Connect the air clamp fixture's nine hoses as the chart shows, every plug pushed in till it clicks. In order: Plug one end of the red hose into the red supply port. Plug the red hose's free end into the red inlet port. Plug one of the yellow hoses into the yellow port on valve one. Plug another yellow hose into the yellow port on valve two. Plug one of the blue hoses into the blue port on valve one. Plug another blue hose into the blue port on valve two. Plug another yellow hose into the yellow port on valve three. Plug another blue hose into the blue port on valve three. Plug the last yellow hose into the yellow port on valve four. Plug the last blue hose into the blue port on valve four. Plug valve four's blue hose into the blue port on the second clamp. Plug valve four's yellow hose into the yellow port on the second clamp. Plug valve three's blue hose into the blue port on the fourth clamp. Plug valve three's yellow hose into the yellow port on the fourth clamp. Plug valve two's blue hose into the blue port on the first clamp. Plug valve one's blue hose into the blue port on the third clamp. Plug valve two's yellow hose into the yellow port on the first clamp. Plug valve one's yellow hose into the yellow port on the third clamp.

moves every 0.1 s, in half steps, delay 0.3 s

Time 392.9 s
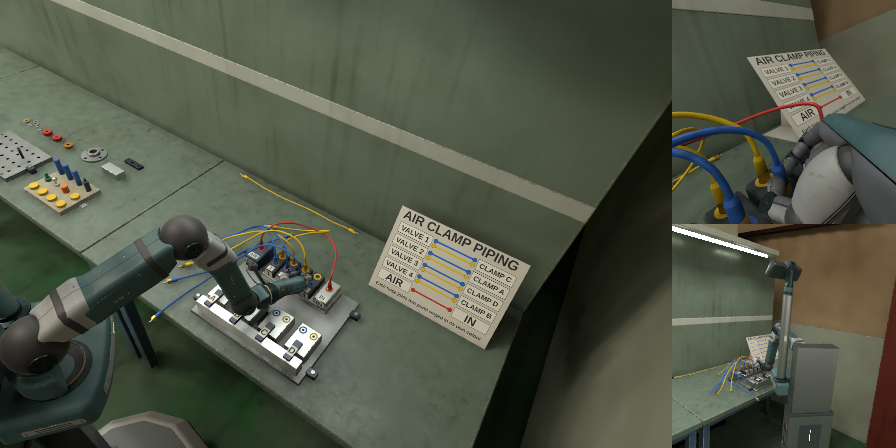C544 R496772467521549584597480487001t522534606i519556607m507545563e434672406

hold
hold
hold
hold
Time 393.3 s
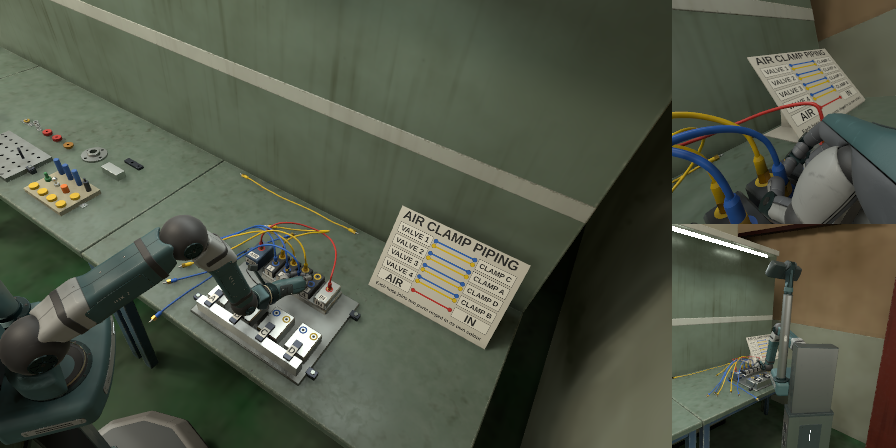C544 R496772467521549584597480487001t522534606i519556607m507545563e434672406

hold
hold
hold
hold
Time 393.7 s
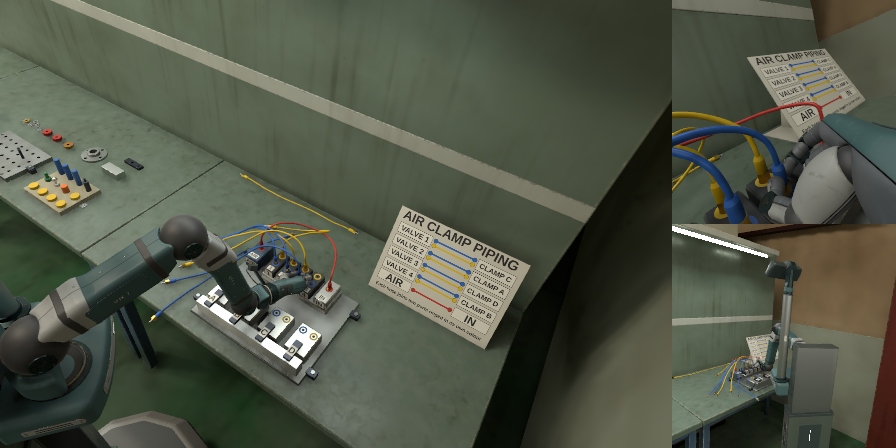C544 R496772467521549584597480487001t522534606i519556607m507545563e434672406

hold
hold
hold
hold
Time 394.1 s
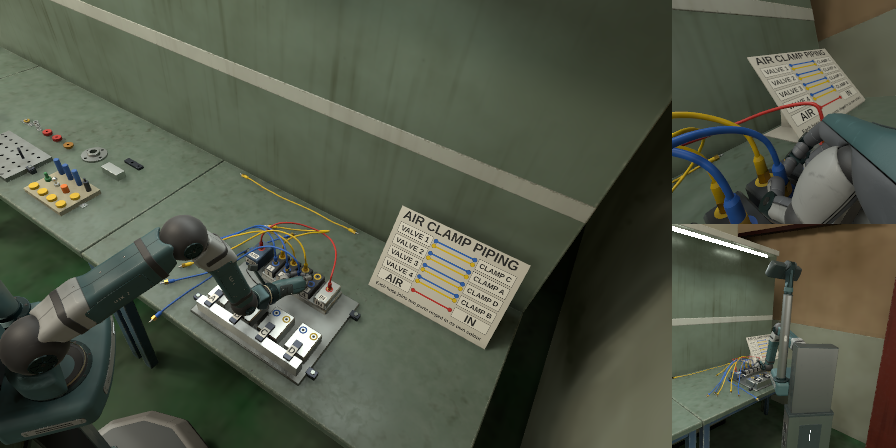C544 R496772467521549584597480487001t522534606i519556607m507545563e434672406

hold
hold
hold
hold
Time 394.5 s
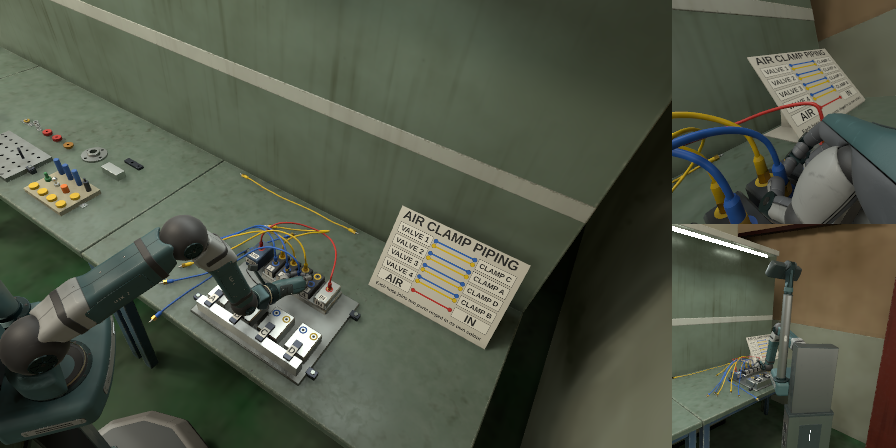C544 R496772467521549584597480487001t522534606i519556607m507545563e434672406

hold
hold
hold
hold
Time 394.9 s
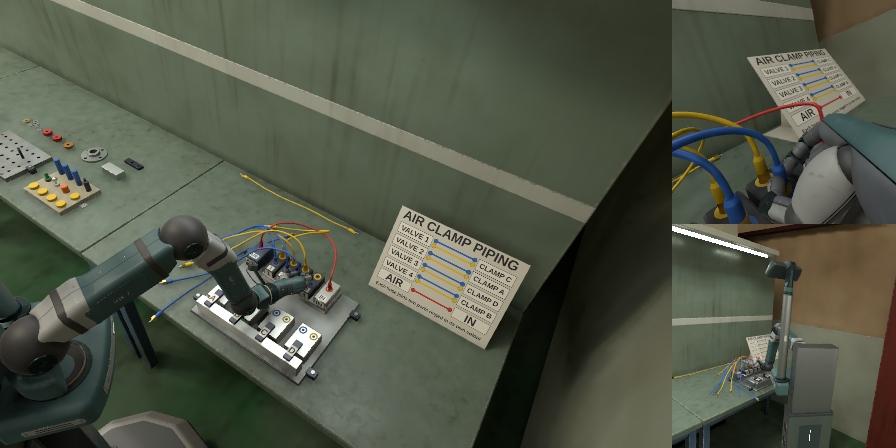C544 R496772467521549584597480487001t522534606i519556607m507545563e434672406

hold
hold
hold
hold
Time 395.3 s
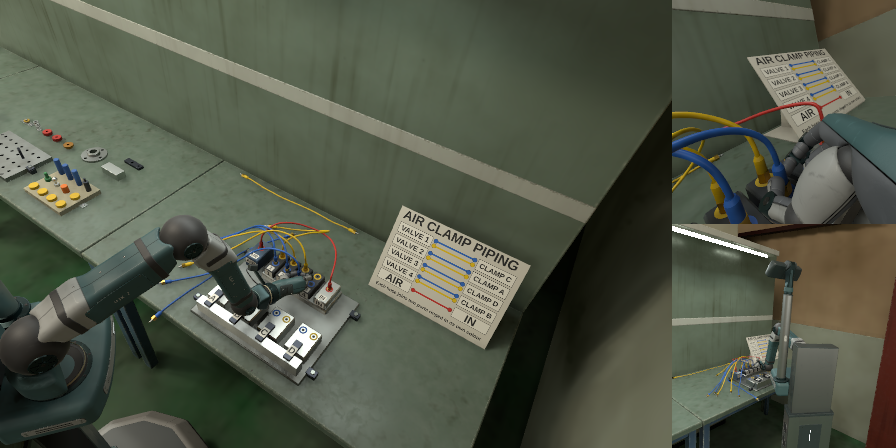C544 R496772467521549584597480487001t522534606i519556607m507545563e434672406

hold
hold
hold
hold
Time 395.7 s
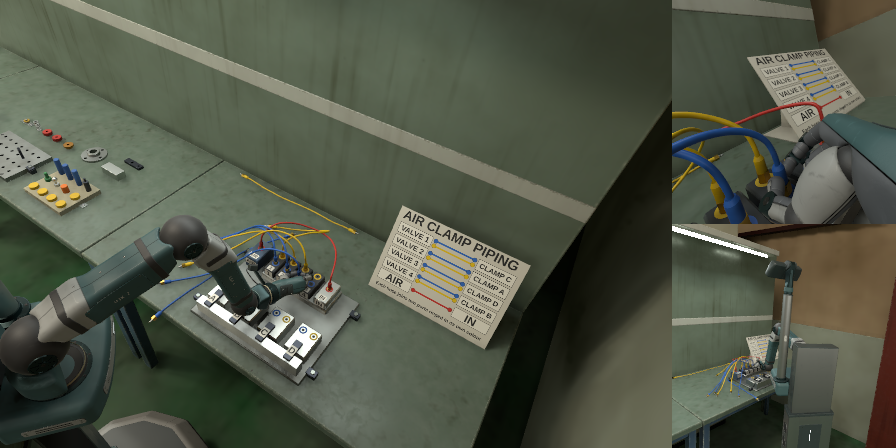C544 R496772467521549584597480487001t522534606i519556607m507545563e434672406

hold
hold
hold
hold
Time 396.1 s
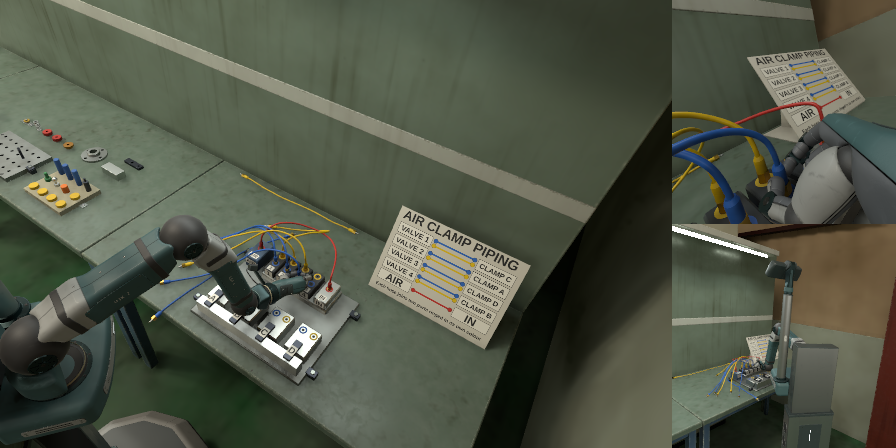C544 R496772467521549584597480487001t522534606i519556607m507545563e434672406

hold
R500508500t498513493i502488494
R500502500t500502499i501498499
Rt500498500i499501500
Rt500496500i498504500
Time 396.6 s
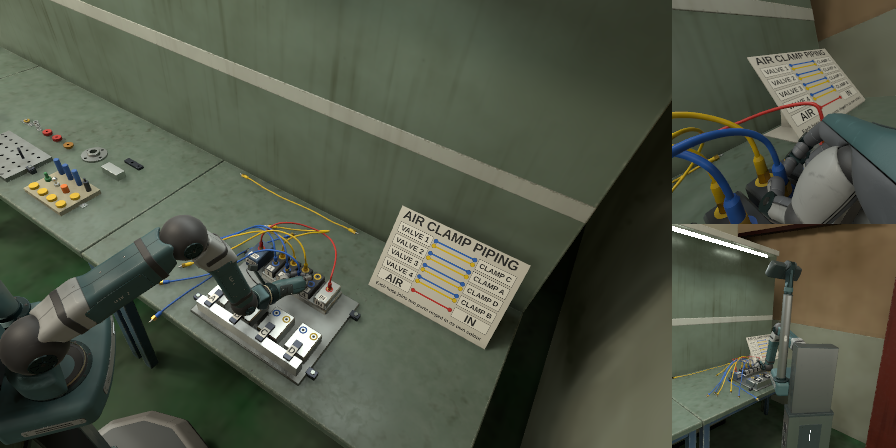C544 R496772467521549584597480487001t522534606i519556607m507545563e434672406

Rt499493500i498509500m500500502
Rt496492501i498510500m500499505
Rt496496500i499506501m500498507
Rt496500500m500499507
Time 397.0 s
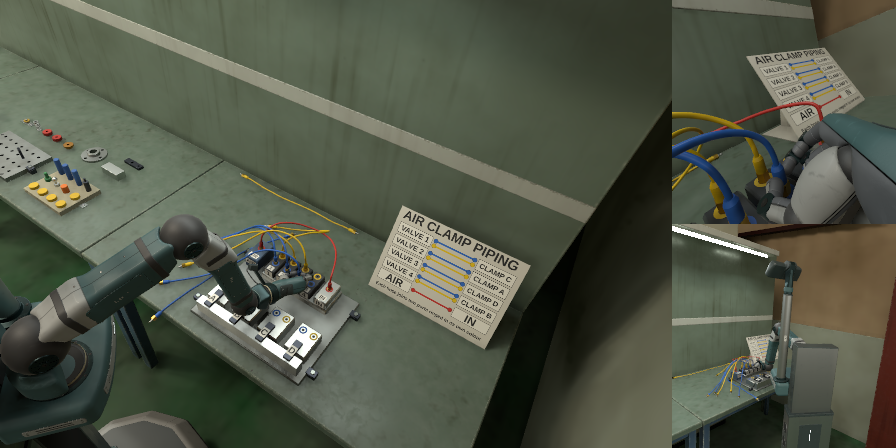C544 R496772466521550584597481487004t523532607i519558607m507545563e434671406

Rt498502499m500500506
hold
hold
R500500500t499501500
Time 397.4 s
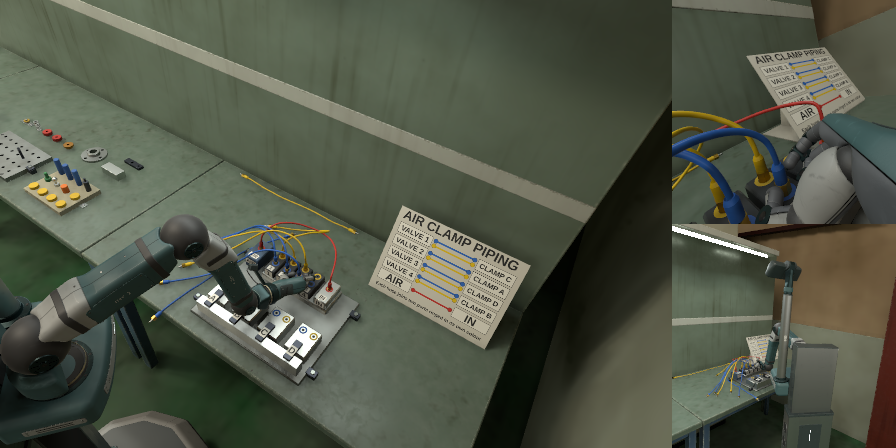C544 R496773467521550584597481487014t519526607i517567608m507543570e434671406

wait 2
R495482486500502500500t499500500
R492460474501502499500
R494434476501502499500
R498414483500502500500
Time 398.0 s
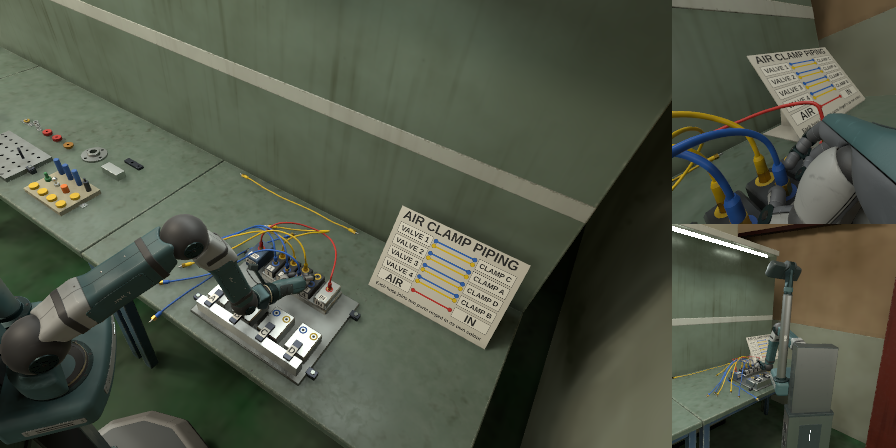C544 R496772467521550584597481487013t518527607i517566608m507543574e434671406

R499402490
R497398491499500499500
R497396491497500497500
R497396494494498497500
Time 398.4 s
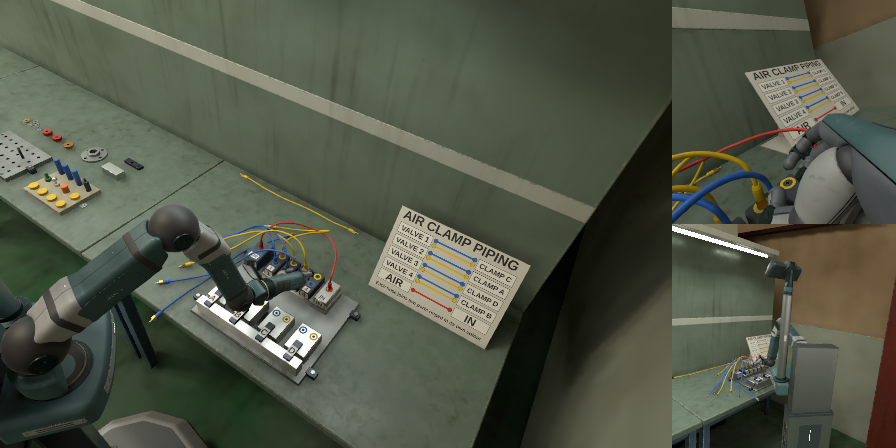C544 R495759462522549584597481485013t517527606i517566608m507543574e431659401

R499396496492498497500
R500396494490498495500
R499394493489498494500
R499394493487496493500
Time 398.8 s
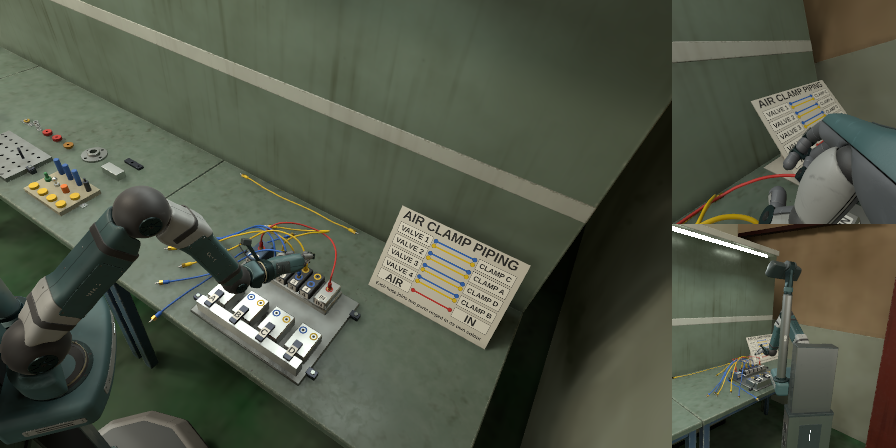C544 R494736460523551583597479486013t517527606i517566608m507543574e421641393

R499400487480496491500
R501410483475494488500
R499432479471492486500
R499456479469492485500
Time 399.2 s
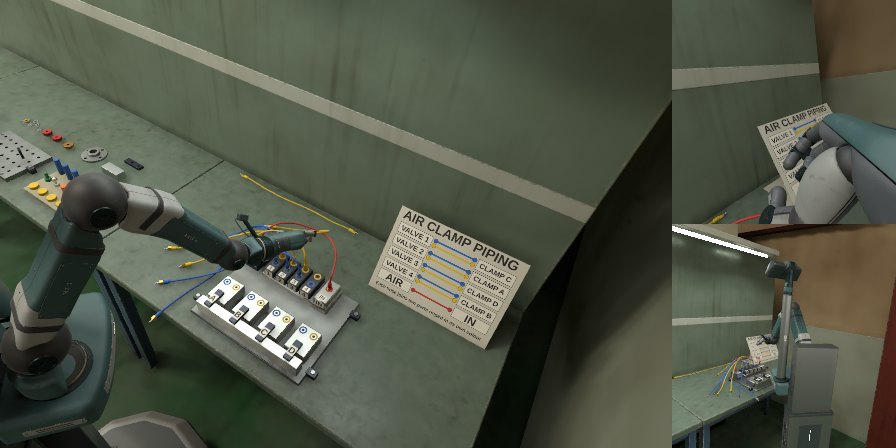C544 R494716458524556579596475489013t517527606i517566608m507543574e408628383

R501476480469490485500
R501490480469490485500
R499496479469490485500
R501498477468490486500
